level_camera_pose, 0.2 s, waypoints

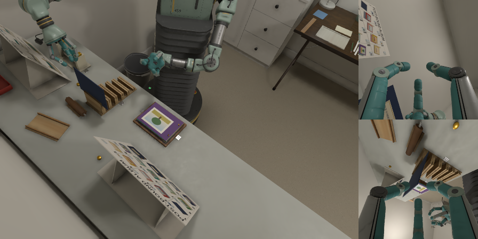R -395 728 774, 46 81 -36, 63 -1 78, 40, tips 0 -28 146, 24 14 146, -24 14 146. L -40 719 785, -16 -57 -81, 57 -72 39, 39, tips 0 28 147, 24 -14 146, -24 -14 146. Base. Camera 968, 10 82 56, 99 -12 0
R401682443546581464563499578040t500500500i500500500m500500500 L490680446484443419557428539039t500500500i500500500m500500500 B500500500

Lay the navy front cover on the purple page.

R402684442546581464563499578032t500505500i497498500m503498500
